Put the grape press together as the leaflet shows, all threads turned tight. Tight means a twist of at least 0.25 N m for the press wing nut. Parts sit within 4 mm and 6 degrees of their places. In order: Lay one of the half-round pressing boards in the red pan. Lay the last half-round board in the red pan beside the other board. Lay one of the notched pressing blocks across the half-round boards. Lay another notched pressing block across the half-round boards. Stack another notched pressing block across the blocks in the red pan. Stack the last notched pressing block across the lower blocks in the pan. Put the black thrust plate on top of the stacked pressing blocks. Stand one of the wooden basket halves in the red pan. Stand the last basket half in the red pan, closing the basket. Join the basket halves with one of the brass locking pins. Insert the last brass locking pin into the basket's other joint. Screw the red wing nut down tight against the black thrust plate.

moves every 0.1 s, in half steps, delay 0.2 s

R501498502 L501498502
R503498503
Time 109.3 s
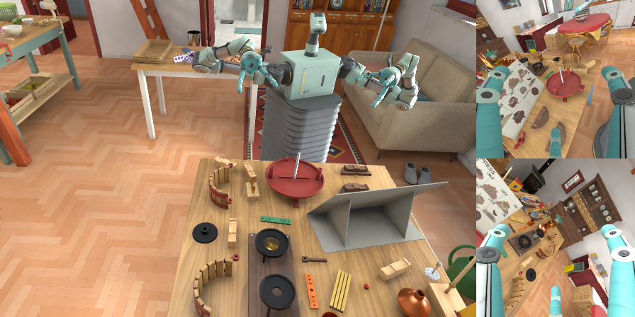C537 R523609519522521405413460471142t500418647i571541647m429541647e460628612 L652632555422532447438472573142t500582647i571459647m429459647e726671612

R510504500503496497500
R525516498507490489500
R547532492512482482500e500510473
R570548490521474472500e501514461
R593562491529466464500e503516449
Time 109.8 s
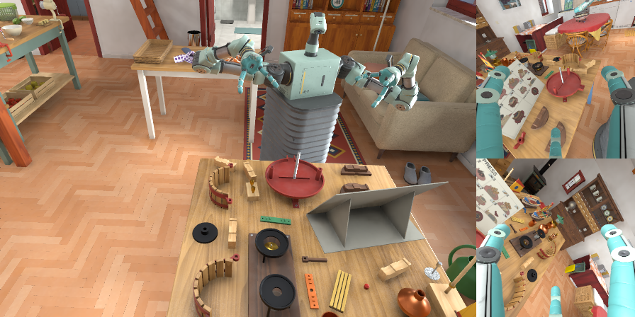C537 R524610518524522405413461469142t500418647i571541647m429541647e460629611 L652632555422532447438472573142t500582647i571459647m429459647e726671612

R614570494536460453500e507522436
R633576502544454442500e508528428
R647578512553450432500
R657576524563448422500
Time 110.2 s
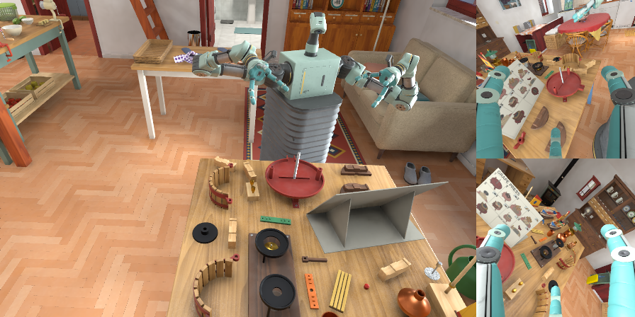C537 R537619517543528414414481452142t500418647i571541647m429541647e460631605 L652632555422532447438472573142t500582647i571459647m429459647e726671612

R663568534573450414500
R663556542585452409500
R658546545595456407500
R648536543604460405500
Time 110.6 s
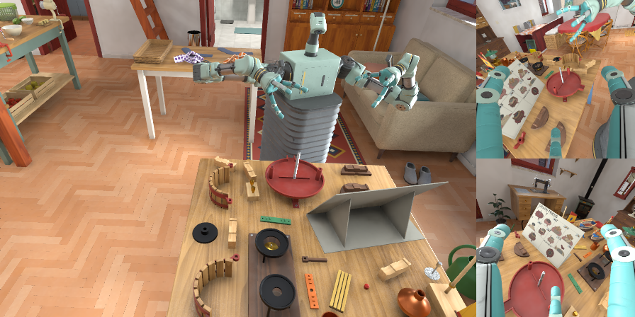C537 R561631520574529439432530433142t500418647i571541647m429541647e462637593 L652632555422532447438472573142t500582647i571459647m429459647e726671612

R636528534614466407500e552562393 Le500500500
R625528521621474411500e557562396
R612532505628482417500
R604544493630488425500
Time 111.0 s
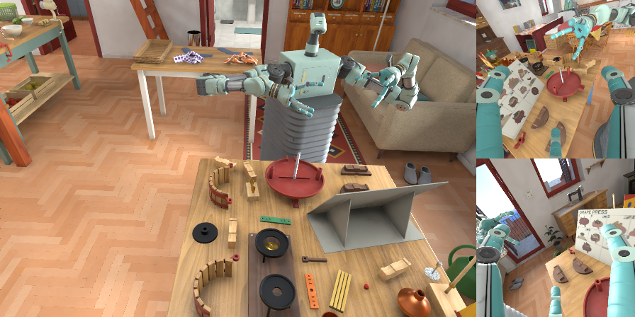C537 R585637527595511469476586455142t500418647i571541647m429541647e468646577 L652632555422532447438472573142t500582647i571459647m429459647e726671612

R596562483632494434500e576564411
R590580476630500446500e576566419
R582600472627506458500e578564428
R576616474620512468500e574560437
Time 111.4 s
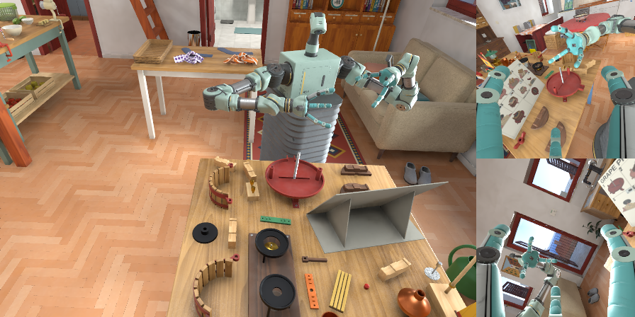C537 R602643527597488477517596521142t500418647i571541647m429541647e478654563 L652632555422532447438472573142t500582647i571459647m429459647e727671613

R568628483612514479500e572550445
R561632494599516488500e567544452
R553630502587516496500e565538458
R543622510576516501500e560534465
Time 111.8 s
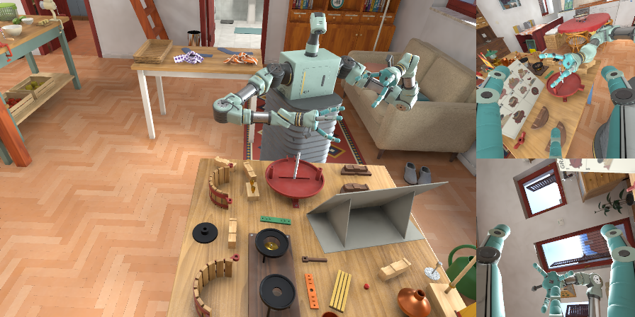C537 R614659523593488465535558573142t500418647i571541647m429541647e490664553 L652632555422532447438472573142t500582647i571459647m429459647e727671613

R534610514563514502500e552528471
R525592516550512505500
R519570515538508505500
R511546513526506504500
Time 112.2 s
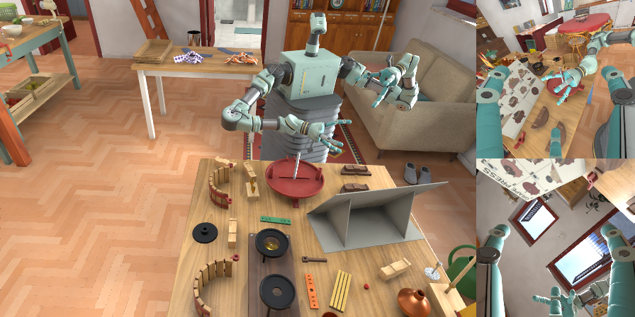C537 R621679523590504456542522588142t500418647i571541647m429541647e499670547 L652632555422532447438472573142t500582647i571459647m429459647e727671613

R506526508
hold
hold
R500498502
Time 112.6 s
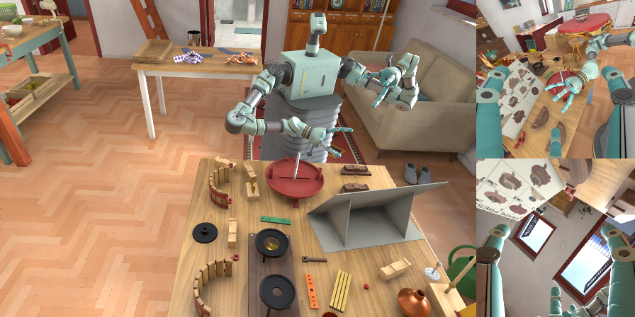C537 R624689525588514454546507589142t500418647i571541647m429541647e503672545 L652632555422532447438472573142t500582647i571459647m429459647e727671613

hold
hold
hold
hold
R499494504
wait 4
